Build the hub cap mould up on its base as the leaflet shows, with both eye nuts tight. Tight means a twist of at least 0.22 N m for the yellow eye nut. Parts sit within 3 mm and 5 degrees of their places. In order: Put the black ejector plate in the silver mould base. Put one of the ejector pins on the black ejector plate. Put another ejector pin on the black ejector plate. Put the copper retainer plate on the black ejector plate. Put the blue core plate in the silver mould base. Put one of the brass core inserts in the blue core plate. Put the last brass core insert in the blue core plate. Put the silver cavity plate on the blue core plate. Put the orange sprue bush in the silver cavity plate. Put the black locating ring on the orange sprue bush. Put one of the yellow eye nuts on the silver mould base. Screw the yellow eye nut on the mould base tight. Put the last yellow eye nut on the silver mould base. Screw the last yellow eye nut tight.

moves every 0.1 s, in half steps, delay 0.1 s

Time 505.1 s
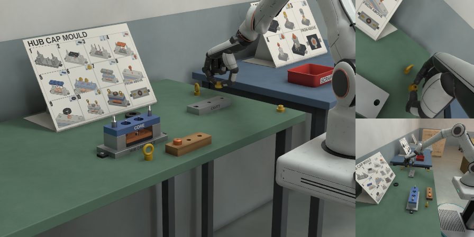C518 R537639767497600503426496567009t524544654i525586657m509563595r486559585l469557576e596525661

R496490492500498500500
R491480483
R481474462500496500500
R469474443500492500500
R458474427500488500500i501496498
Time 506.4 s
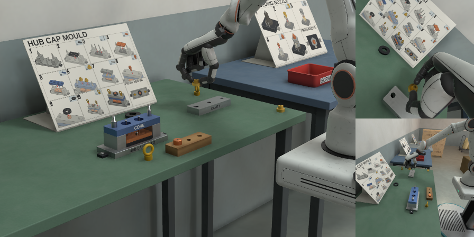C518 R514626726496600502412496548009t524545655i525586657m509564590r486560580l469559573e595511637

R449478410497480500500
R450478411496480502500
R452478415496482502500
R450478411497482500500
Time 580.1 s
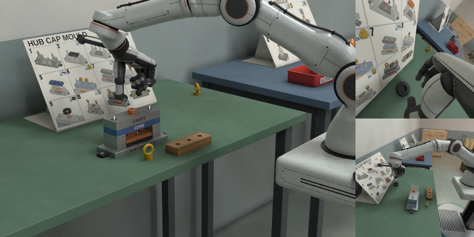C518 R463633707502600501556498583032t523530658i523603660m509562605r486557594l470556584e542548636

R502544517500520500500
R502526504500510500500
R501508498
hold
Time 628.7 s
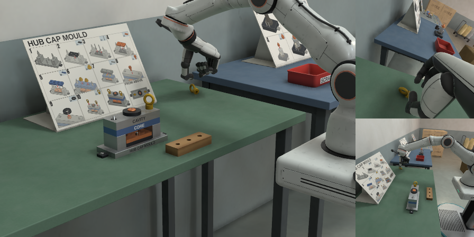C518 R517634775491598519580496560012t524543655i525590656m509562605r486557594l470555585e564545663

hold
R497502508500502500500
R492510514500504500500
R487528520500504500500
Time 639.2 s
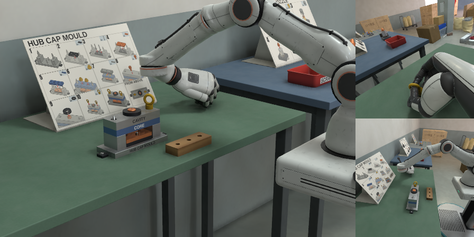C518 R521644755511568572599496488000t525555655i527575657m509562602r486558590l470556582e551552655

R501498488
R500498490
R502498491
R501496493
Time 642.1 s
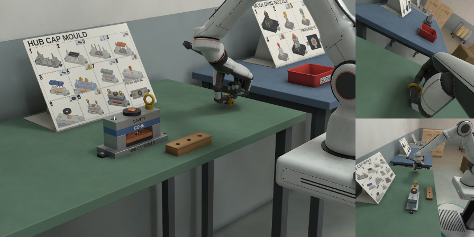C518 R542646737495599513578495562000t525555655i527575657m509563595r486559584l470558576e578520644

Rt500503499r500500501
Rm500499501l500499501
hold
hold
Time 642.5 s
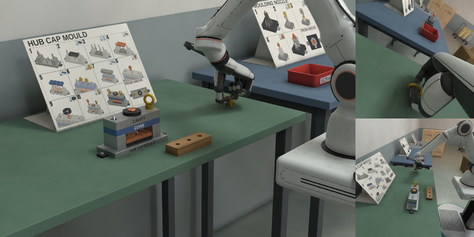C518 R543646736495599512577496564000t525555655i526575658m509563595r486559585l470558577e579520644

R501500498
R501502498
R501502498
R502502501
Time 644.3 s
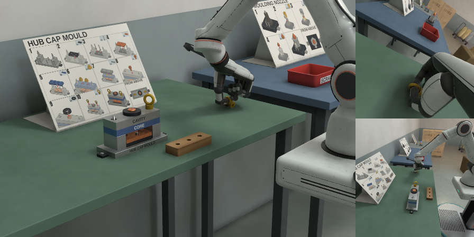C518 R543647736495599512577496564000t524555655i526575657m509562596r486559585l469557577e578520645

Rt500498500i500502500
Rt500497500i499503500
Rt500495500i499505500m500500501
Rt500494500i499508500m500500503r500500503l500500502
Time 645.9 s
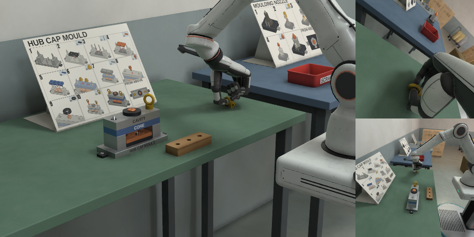C518 R543647736507600497577496564004t524548655i525585657m509562605r486557593l470556585e575525649

R497500500472500478500
R499500502472498478500
R500500503472498478500
R499500502472500478500
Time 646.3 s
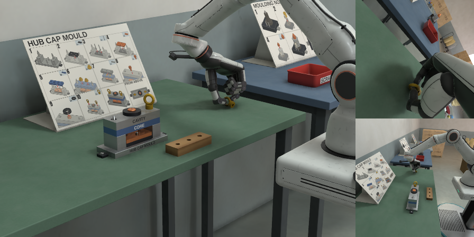C518 R543647736525594476576497565004t524548655i525585657m509562605r486557593l470556585e568535657

R499502502473500476500
R499502502473500476500
R499502502473500479500
R502502501478500483500
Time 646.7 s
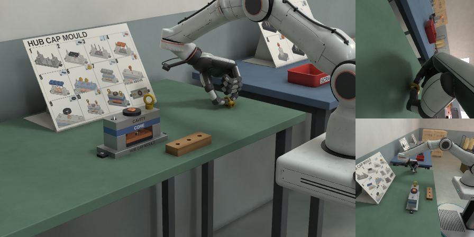C518 R544646735540582458575497566004t524548655i525585657m509562605r486557593l470556585e561551665

R502502501483500487500
R503500500491500493500
hold
hold
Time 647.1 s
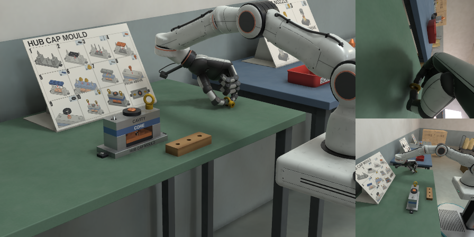C518 R544646735546573450575497566004t524548655i525585657m509562605r486557593l470556585e558564669

hold
Rt500502500i500498500
Rt500505500i501495500
Ri501495500
Rt500504500i501494500
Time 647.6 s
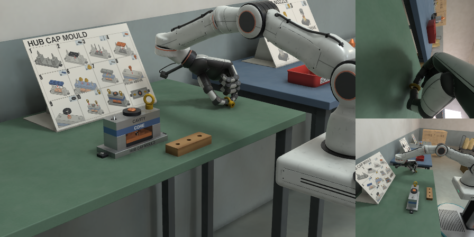C518 R544646735546573450575497566000t524551655i526582657m509562605r486557593l470556585e558564669

Rt500503500i500494500
Rt500503500i500494500
Rt500504500
Rt500500499i500498498
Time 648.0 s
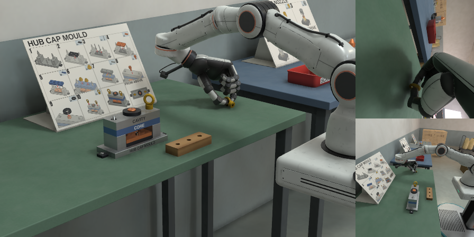C518 R544646735546573450575497566000t524554655i526577658m509562605r486557593l470556585e558564669

Rt501502498i501496497m500500497r500500497l500500497
R501498498m500499495r500500496l501500496
R501494498t501504498i501496498r500500496
R501490498502500501500m500500495r500500496l501501496
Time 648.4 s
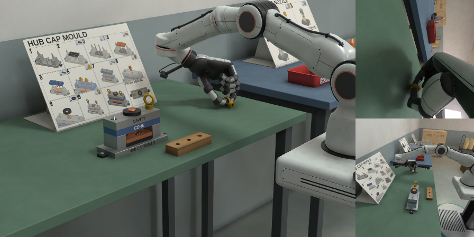C518 R544646735546573450575497566000t525554655i526576657m509561602r486557590l470556582e558564669

R501486498505500504500m500500495r500500496
R502484497511500509500
R502484497517500513500m500501497r499501497l500501497
R504486498522500517500
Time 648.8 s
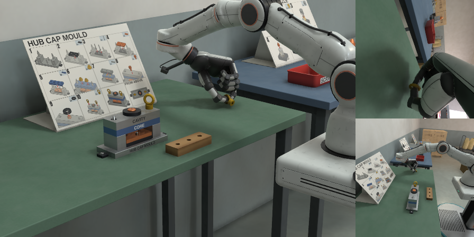C518 R544644735543578454575497566000t525554655i527576657m509561596r486557586l470557578e559558667

R502488497527500521500
R504488495528500522500m500500499r500502499
R504490495529500525500
R504492495529500525500
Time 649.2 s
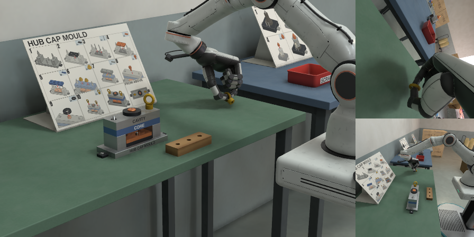C518 R544643735530591471576496565000t525554655i527576657m509562595r486559584l469557576e565542660

R504492495530500523500
R504494495530500523500
R504496495530502523500
R505498496530502523500
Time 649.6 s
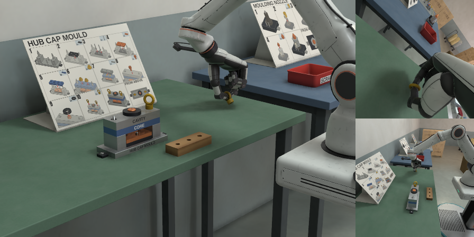C518 R543643736512599492576496565000t525554655i527576657m509562594r486559584l470557576e573527651

R504498498528500522500
R504498498530500523500
R505498496530500523500
R505500496528500522500
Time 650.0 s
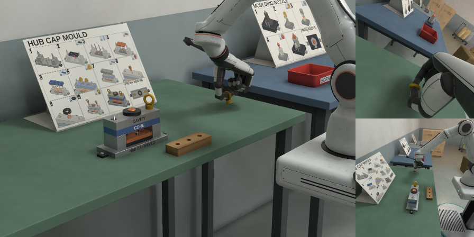C518 R543643737493599514577496564000t525554655i527576657m509562594r486559584l470557576e580519643

R504500498527502521500
R502500497524502518500
R504500495519500515500
R502498497511500509500
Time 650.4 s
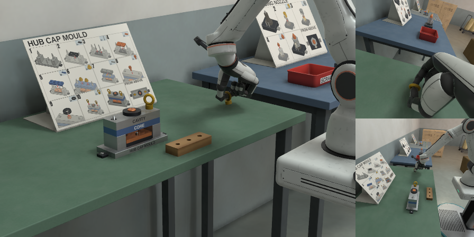C518 R542643737478592532577497563000t525554655i527576657m509562594r486559584l470557576e584515638

R503498500
hold
hold
hold
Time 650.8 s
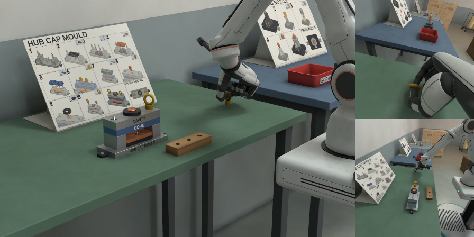C518 R542643737476591534578497563000t525554655i527576657m509562594r486559584l470557576e584514637

R501500498
R501502498
R501502498502500501500
R501502498
R501502498
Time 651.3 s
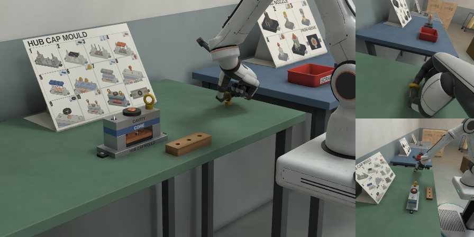C518 R542644737476591535578497563000t525554655i527576657m509562594r486559584l470557576e584515638

R503502500
R503502500
hold
R501500498
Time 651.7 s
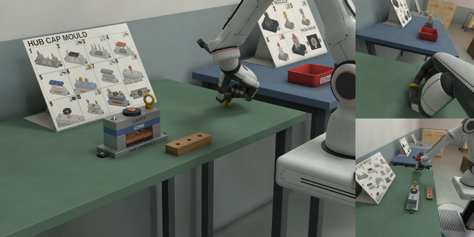C518 R542645737476591535578497563000t525554655i527576657m509562594r486559584l470557576e584515638

R501502498
hold
hold
hold
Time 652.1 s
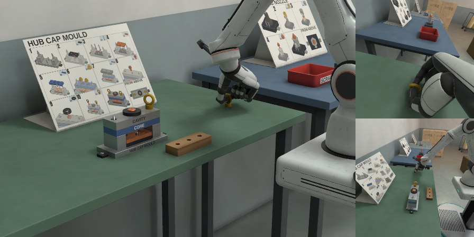C518 R542645737476591535578497563000t525554655i527576657m509562594r486559584l470557576e583515638

Rt500502499i500498499
Rt500501500i500499500
Rt500499500i500501500
Rt500498500i500502500
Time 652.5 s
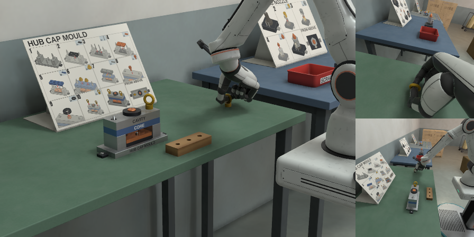C518 R542645737476591535578497563000t524554655i526577657m509562594r486559584l470557576e583515638

Rt500496500i500505500m500500501r500500501l500500501
Rt500492500i499510500m500500503r500498504l500499502
Rt500489500i498512499m499501505r500498507l500500504
Rt500493500m499500508r500499507l500500504
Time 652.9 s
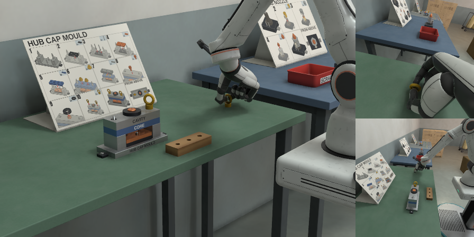C518 R542645737476591535578497563004t524548655i526584657m509562596r486558586l469557578e583515638

Rm500500507r500500505l500501504
Rm500500503r500500503l500500502
Rm500500503l501500502
hold
R501498498498500499500r500500501l501499501
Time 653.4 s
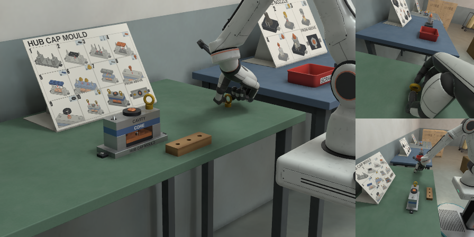C518 R542645737476591535578497563013t524543655i524591656m509562603r486557593l469557582e583515638

R501498498497500498500l500499501
R501498498494500495500l500499501
R504498498489500489500l500499501
R505498496485500486500l501499501
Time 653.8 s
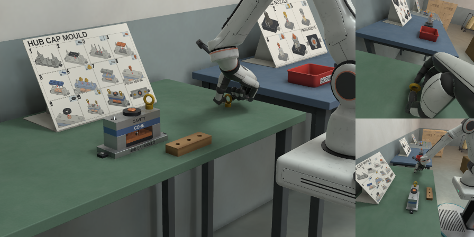C518 R542645737478592533578497563012t524543655i524591656m509562605r486557594l469556583e583515639

R502500497483500487500
R502500497484500488500
R502498497489500491500
R502498497494500495500
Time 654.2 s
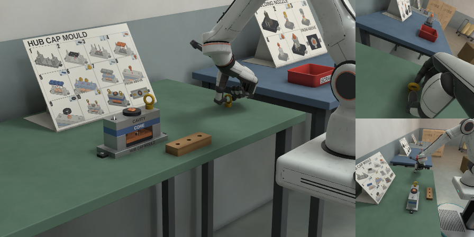C518 R543646736488597522577496563012t524543655i524591656m509562605r486557594l470555584e581517641

hold
hold
hold
R502502501500494500500
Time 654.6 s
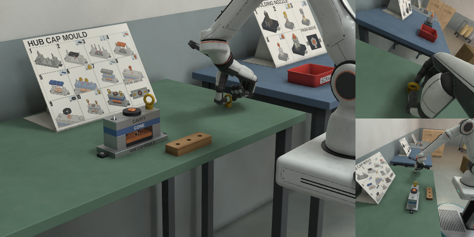C518 R544646735490598519577495563012t524543655i524591656m509562605r486557594l470555584e581518641

R500504503500490500500
R502506501500490500500
R502504501500492500500
R502504501500494500500
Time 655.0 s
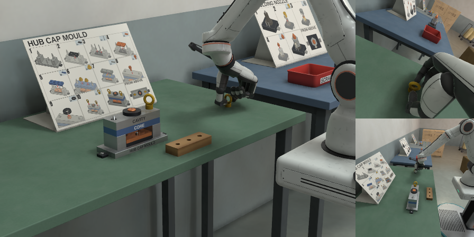C518 R544647736489598518573495568012t524543655i524591656m509562605r486557594l470555584e581517641

hold
R501500498
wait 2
Rt500505500i501495500
hold
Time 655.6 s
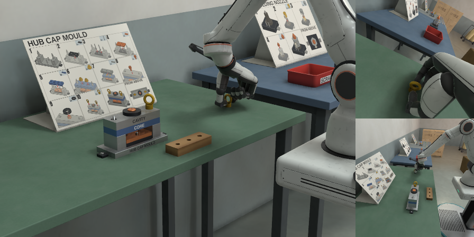C518 R543648736489598518572495570012t524543655i524591656m509562605r486557594l470555584e582517642

Ri501495500
Rt500502500i500495500
Rt500497500i500495500
Ri500495500
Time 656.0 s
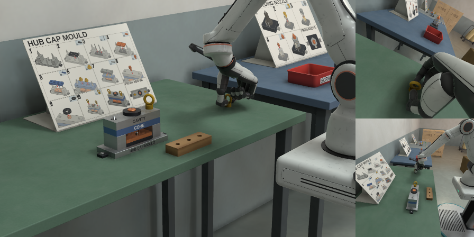C518 R543648736489598518572495570005t524547655i526586657m509562605r486557594l470555584e582517642

Ri501495500
Rt500503499i500499499r500500499
Rt501507498i501497498m500500497r500500496l500501497
Rt500508498i500497498m500499495l501500496
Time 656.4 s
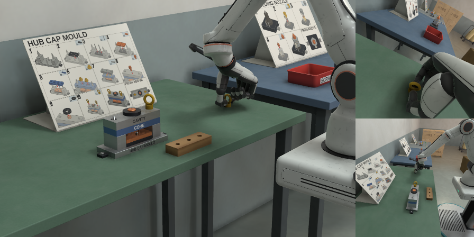C518 R543648736489598518572495570005t524545655i526581657m509562605r486557594l470555584e582517642

Ri501495498m500500495r500500496l501501496
Ri501494497m500500495r500500496l501501496
Rt501507498i501493497m500500496r500500496
Rt501507497m500500496r499500496l500501497
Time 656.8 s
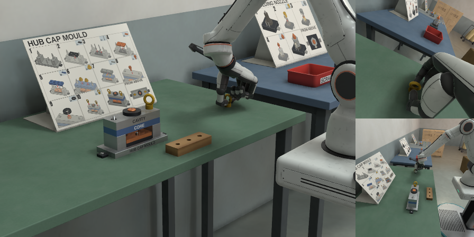C518 R543647736489598518572495570004t524547655i526582657m509562600r486557589l470556580e582517642

Rm500500496r499501496l500501497
Rm500500496r500501496l500501497
Rm500500496r500501496l500501497
Rm500500496r500501497l500501497
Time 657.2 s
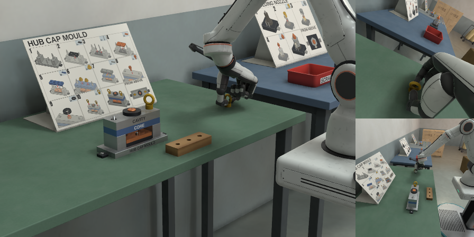C518 R543647736489598518572495570004t524547655i525582657m509562594r486558584l470558576e582517642

hold
R501498498m500502498r499502498
R501494498
R501488498
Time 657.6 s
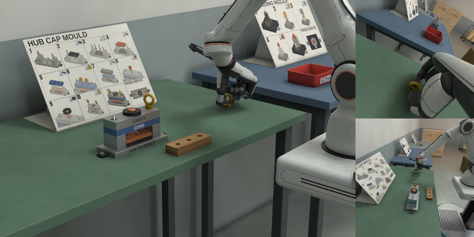C518 R543647736489598518572495570004t524547655i525582657m509562590r486559581l469559573e582517642

R501482498m500501499r500502499
R501478498
R503474500
R503470500
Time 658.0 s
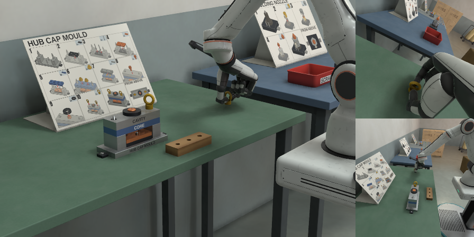C518 R543644736489598518572495570005t524547655i525582657m509564589r486561580l469559573e583516640

R501470498
R501476498
hold
hold
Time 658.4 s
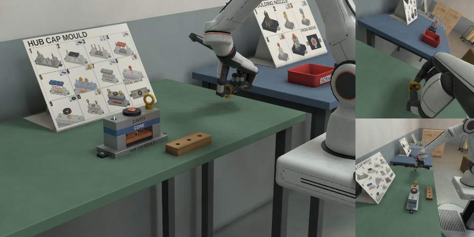C518 R543639736489598518572495570005t524547655i525582657m509564589r486561580l469559573e585514638

hold
hold
R496488495500498500500
R490480487500496500500
R475472468500492500500
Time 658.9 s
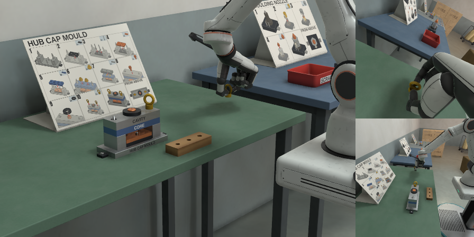C518 R543638736489598518571495570005t524547655i525582657m509564589r486561580l469559573e585514637

R458468450500486500500
R446466435500480500500
R440464428499476502500
R438464424499474502500
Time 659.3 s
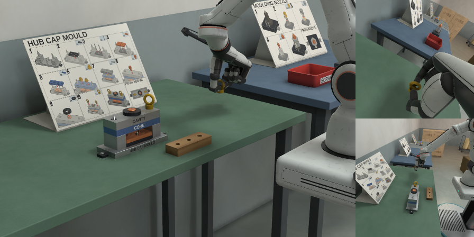C518 R534632726487598517564495577005t524547655i525582657m509564589r486561580l469559573e587511630

R435466421499472502500
R436468423499470502500
R435468424499468502500
R433466423497468500500
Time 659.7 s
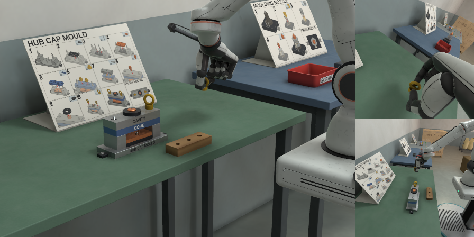C518 R520624708484598515547494588005t524547655i525582657m509564589r486561580l469559573e592507620

R433468423497466500500
R435468424498466503500
R435470424498466503500
R435470424497464500500
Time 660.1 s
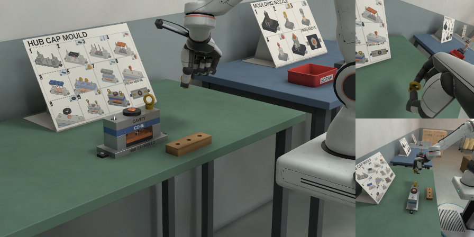C518 R505617691481598510523494597005t524547655i525582657m509564589r486561580l469559573e596506614

R435470424497464500500
R433470423498464503500
R432470422498464503500
R432472424497466500500
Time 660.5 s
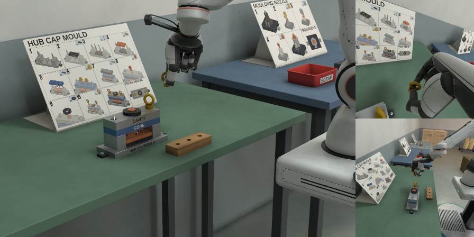C518 R491611673479598505497494600005t524547655i525582657m509564589r486561580l469559573e598505611

R432474424497466500500
R430476423498466503500
R432480422498468503500
R432486422499470502500
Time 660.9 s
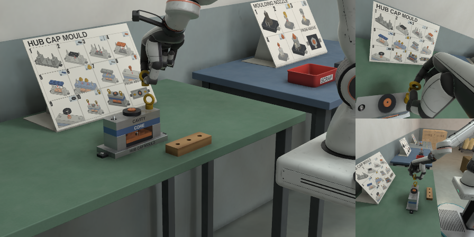C518 R475606656479598499472495596005t524547655i525582657m509564589r486561580l469559573e597505609

R432494424499472502500
R436518430496474502500
R447540441498476503500
R467556464498480503500
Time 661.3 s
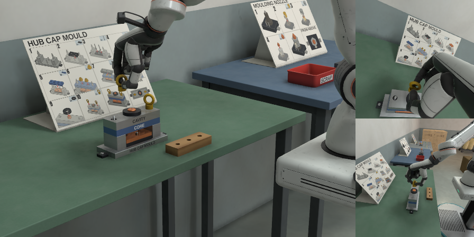C518 R461606638481598495453495588005t524547655i525582657m509564589r486561580l469559573e589507608

R487556487498486503500
R500546500498492503500
R503528502499494502500
R503512502
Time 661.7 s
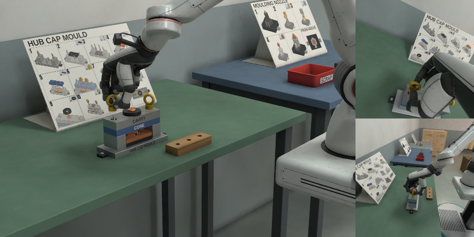C518 R456618633481598492443496582005t524547655i525582657m509564589r486561580l469559573e583509608

hold
hold
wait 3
R503498502
Rt500507497i502493496
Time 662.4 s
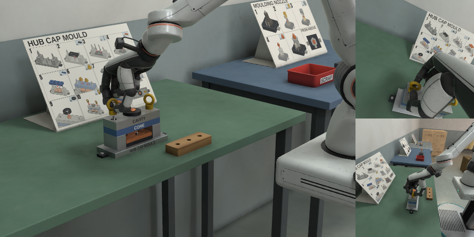C518 R456620633481598491442496581005t524547655i525582657m509564589r486561580l469559573e582509608

hold
hold
hold
R506500499500500503500
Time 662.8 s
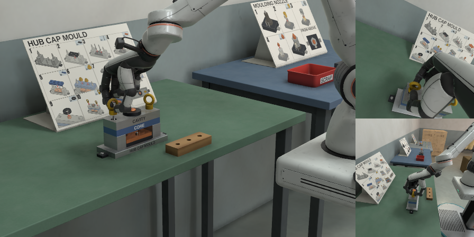C518 R456620633481598491442496581005t524547655i526582657m509564589r486561580l469559573e582509609

hold
R504500501499502502500
R502500501
R502502504
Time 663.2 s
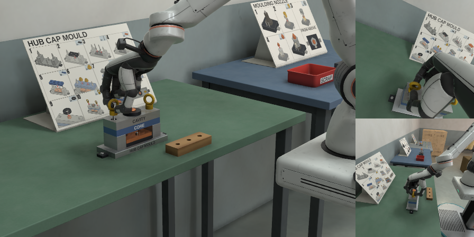C518 R456620633479597491442495581005t524547655i526582657m509564589r486561580l469559573e583509608

R502502504
R503502502
R502502501
R502504501
